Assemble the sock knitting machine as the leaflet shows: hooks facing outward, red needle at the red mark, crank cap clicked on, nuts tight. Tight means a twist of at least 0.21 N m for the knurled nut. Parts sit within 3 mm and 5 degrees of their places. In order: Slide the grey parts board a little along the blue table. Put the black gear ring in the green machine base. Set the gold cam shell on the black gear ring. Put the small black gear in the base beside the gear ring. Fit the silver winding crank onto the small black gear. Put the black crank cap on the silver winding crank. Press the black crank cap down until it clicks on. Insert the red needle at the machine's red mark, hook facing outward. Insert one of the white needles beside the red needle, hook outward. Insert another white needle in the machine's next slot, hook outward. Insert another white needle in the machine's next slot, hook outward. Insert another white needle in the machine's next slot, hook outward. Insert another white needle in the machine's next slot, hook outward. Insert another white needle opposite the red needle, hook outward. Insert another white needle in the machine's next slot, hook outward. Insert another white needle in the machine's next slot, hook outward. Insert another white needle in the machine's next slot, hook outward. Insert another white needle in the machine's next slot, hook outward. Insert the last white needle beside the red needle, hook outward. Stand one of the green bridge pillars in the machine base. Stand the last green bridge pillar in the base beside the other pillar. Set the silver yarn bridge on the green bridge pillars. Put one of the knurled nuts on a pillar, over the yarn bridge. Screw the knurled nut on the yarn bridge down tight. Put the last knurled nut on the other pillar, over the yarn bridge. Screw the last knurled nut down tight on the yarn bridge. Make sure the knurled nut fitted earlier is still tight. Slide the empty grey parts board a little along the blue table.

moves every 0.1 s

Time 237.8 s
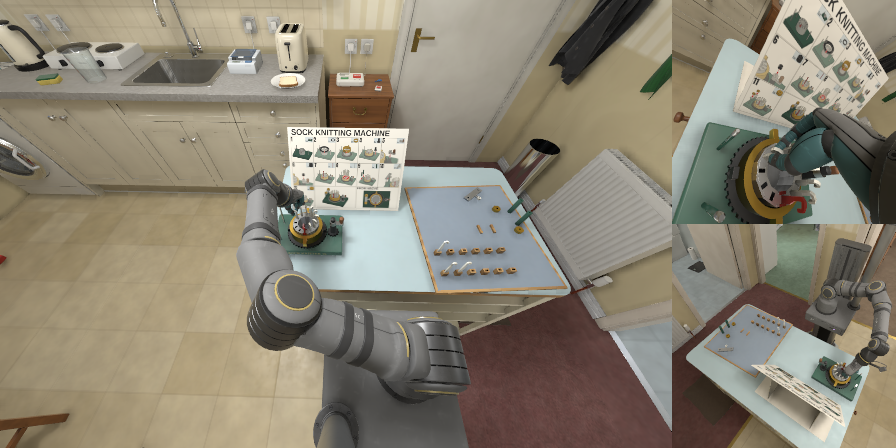C554 R468643368495600495557507582000t513529604i514545603m505536561e482583274

R503485502i498511503
R510479500500504500500i498511503
R520479495500510500500i498508502
R537485489500519500500
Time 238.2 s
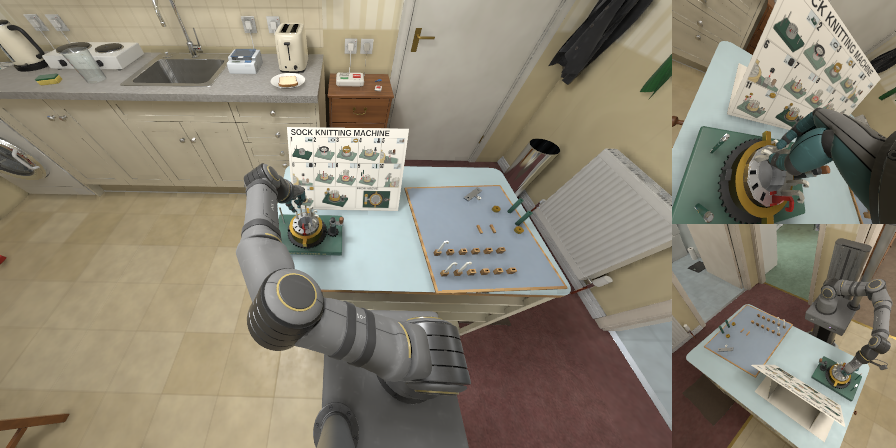C554 R470638367495600495560507579004t513529604i513554606m505536562e483580273

R554492483500528499500i500499500
R567497479500536499500i501495499
R575500477500540498500i501494499e497503490
R578501475500542498500
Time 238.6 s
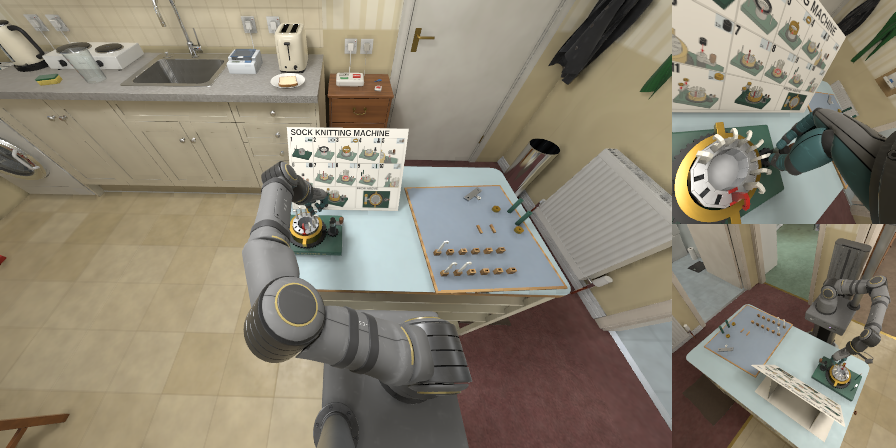C554 R488636361493600498584507554002t513529604i513552606m505536562e484578269

R579501475500543498500
R579501475500543498500
R579501475500543498500
R579502475500543498500
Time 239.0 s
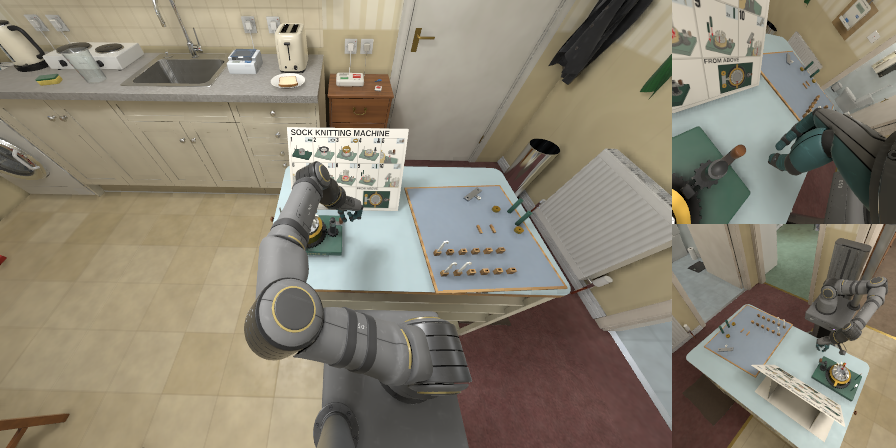C554 R514637353494600501599506509001t513529604i513550605m505536562e483579270

R579502475499543498500
R579502474499543498500e505506533
R579501475499542498500e508507540
R579501475499542498500e513507546
